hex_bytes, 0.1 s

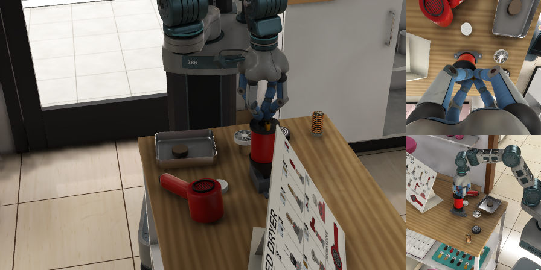R 114 717 1231, 0 100 1, 55 0 83, 8, tips 0 -13 156, 13 0 158, 0 14 157, -14 0 157. Base. Camera 901, -1 53 84, 100 3 0

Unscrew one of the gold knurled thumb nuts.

7FD7FA7FD7FE8047BFE9E8007E18048248008038008268047E0800805800800800
